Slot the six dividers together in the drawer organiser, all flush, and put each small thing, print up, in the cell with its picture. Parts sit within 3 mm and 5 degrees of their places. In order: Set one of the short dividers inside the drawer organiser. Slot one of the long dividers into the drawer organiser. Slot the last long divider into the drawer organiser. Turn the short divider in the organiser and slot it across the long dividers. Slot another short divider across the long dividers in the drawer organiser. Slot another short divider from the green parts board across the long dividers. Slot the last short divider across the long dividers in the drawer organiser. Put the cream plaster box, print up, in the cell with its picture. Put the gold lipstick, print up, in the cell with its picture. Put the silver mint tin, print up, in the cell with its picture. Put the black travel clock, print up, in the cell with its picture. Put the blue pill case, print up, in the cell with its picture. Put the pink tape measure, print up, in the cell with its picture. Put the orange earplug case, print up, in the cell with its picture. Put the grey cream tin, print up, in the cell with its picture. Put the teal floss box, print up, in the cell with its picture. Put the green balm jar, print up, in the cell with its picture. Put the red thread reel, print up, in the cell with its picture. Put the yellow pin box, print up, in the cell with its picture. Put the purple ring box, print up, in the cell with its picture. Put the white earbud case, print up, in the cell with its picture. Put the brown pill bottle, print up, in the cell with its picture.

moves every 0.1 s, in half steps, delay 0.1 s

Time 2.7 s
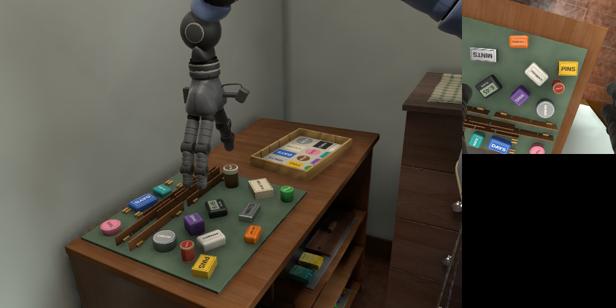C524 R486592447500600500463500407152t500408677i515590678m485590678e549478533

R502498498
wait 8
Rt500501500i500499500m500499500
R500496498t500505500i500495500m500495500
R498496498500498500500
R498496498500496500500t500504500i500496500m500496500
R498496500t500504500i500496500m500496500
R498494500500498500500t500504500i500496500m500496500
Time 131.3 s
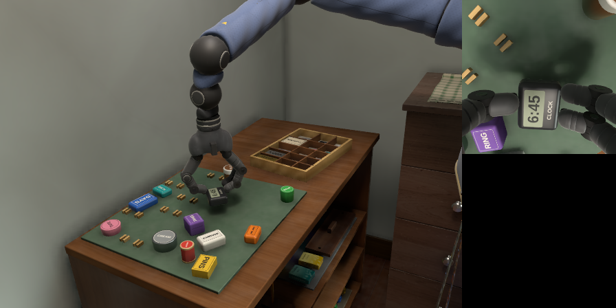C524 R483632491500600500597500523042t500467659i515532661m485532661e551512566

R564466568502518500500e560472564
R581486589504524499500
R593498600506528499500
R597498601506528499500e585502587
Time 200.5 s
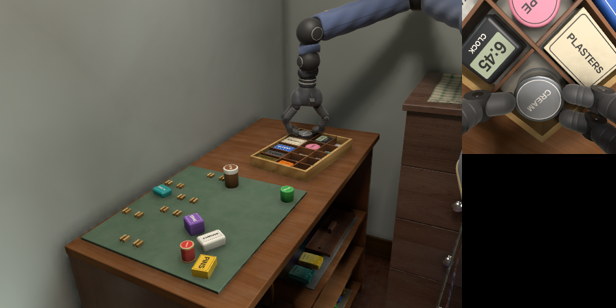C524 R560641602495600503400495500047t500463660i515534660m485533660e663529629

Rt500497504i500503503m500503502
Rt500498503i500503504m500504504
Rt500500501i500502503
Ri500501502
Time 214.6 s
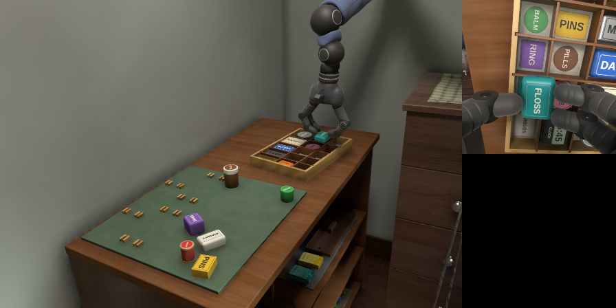C524 R569629564493600505422491562031t500471659i515525660m485525660e645500629

R510520501
R504508497500500500500
hold
R502496498
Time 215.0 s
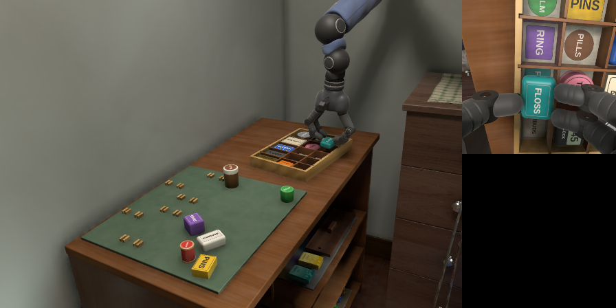C524 R573635566494600505425492565031t500471659i515525660m485525660e648502629

hold
R500500498
R500508500498500500500
R500516500
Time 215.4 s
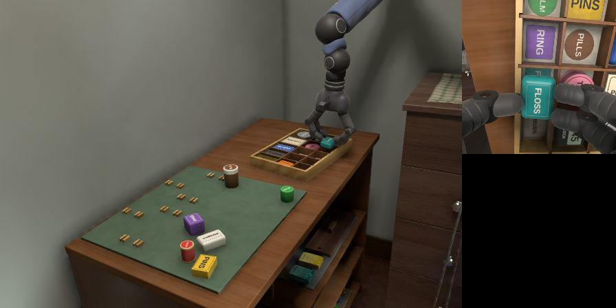C524 R573635566494600505425492565031t500471659i515525660m485525660e648502629

R500520498
R500520498
R500514498
R500506498
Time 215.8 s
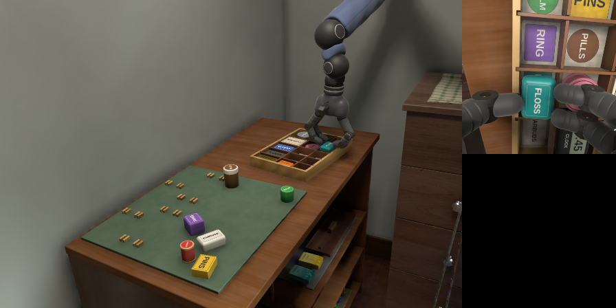C524 R573640566494600504425493565031t500471659i515525660m485525660e648505629

hold
hold
R501496496
hold
hold
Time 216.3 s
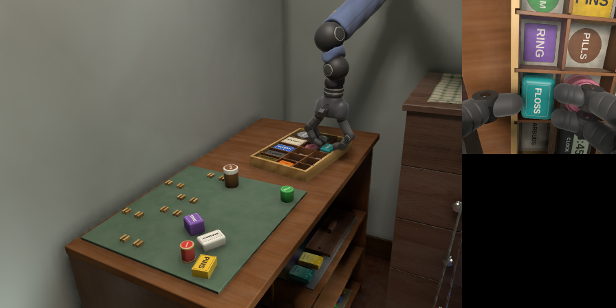C524 R573641566494600504425492565031t500471659i515525660m485525660e648505629

Rt500505497i500497499m500497499
Rt500502499i500499500m500499500
Rt500499500i500501500m500501500
Rt500497500i500502500m500502500
Rt500496500i500504500m500504500
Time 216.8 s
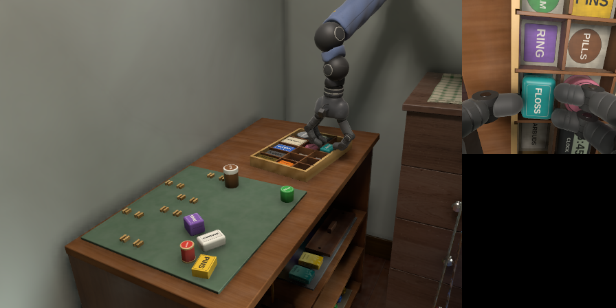C524 R573641566494600504425492565031t500471659i515525661m485525661e648505629

Rt500498500i500504500m500504500
hold
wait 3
Rt500501500
R499486494
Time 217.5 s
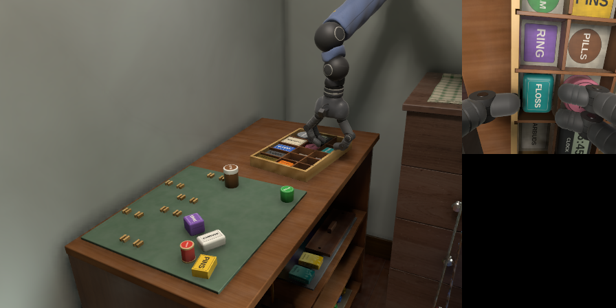C524 R573641566494600504425492565038t500469659i515529661m485529661e648505629

R494472485500494500500e494486499
R474456457498480498500e461478495
R453448424497464496500e417478488
R437460396499452496500e378486477
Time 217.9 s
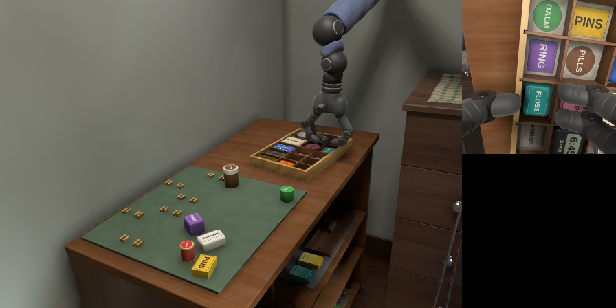C524 R569634560494600502419493558037t500469659i515529661m485529661e644502628

R427478381499444496500e353498460
R426494377499442496500e348502451
R430498379499442496500e354508442
R432496380499444496500e361506435
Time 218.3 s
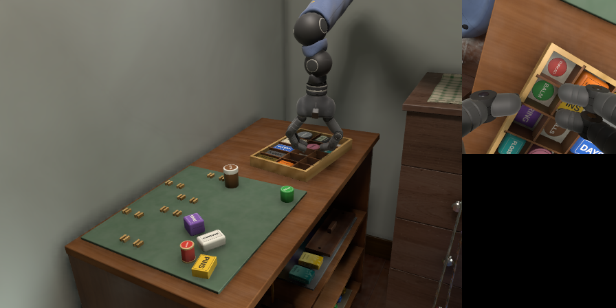C524 R554631536496600501402496521037t500469659i515529661m485529661e613501620

R433496382499444496500e366506424
R433498382500444498500e373504417
R430504381500444498500e376506407
R436510392500450498500e394512410
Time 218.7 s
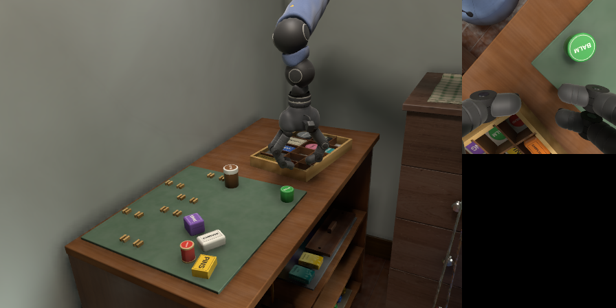C524 R540631511499600500402499479037t500469659i515529661m485529661e582501604

R457512425500464498500e433512439
R478510461500480500500
R494504485
hold
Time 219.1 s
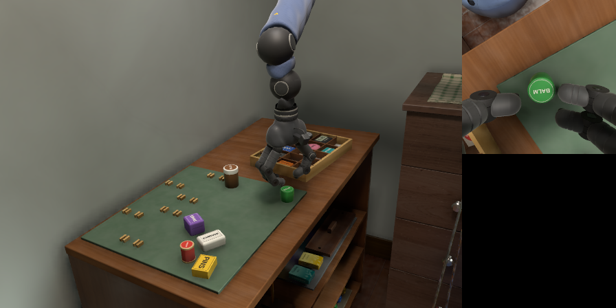C524 R531634498501600501410501457037t500470659i515529661m485529661e565503589

hold
hold
hold
R502508498
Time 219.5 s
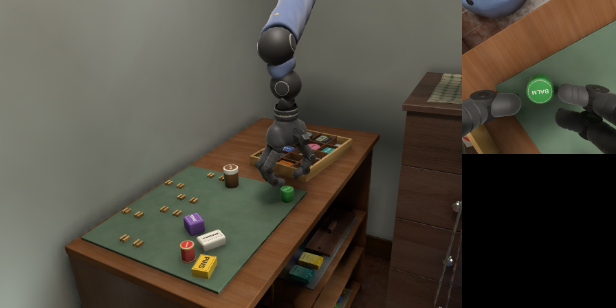C524 R531634498500600500410500457037t500470659i515529661m485529661e565503589

R502518500
R502524500
R502526498
R502522498
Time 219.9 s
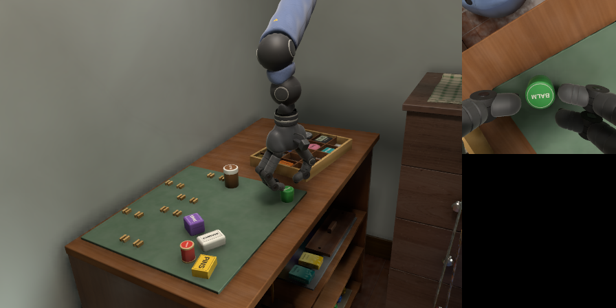C524 R531638498500600500409500458037t500470659i515529661m485529661e565506589

R502514498
hold
R502500498
hold
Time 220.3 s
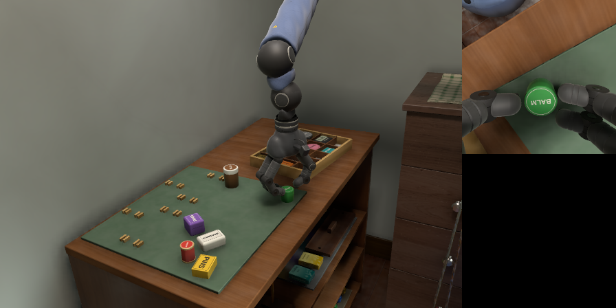C524 R531641498500600500409500458037t500470659i515529661m485529661e565509588

hold
Rt500505500i500494500m500494500
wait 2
Rt500503500i500494500m500494500
Rt500498499i500499499m500499499
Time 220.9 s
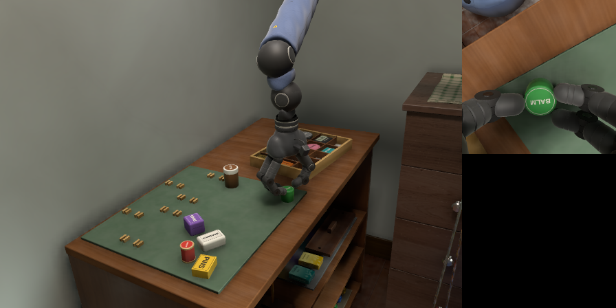C524 R531641498500600500409500458028t500474659i515524661m485524661e565509588

Rt500500498i500498498m500498498
Rt500503498i500497498m500497498
Rt500504498
hold
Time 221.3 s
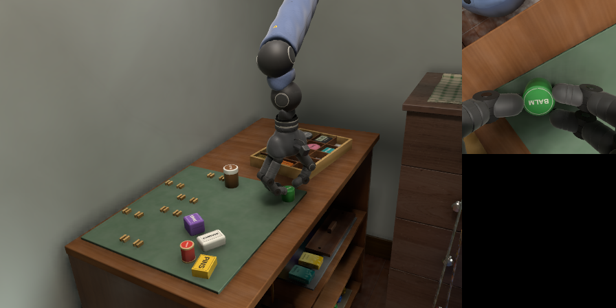C524 R531641498500600500409500458028t500472658i515523660m485523660e565509588

Rt500505498i500496499m500496499
R500492498
R500484498
R502466500i500495498m500495498e505478507
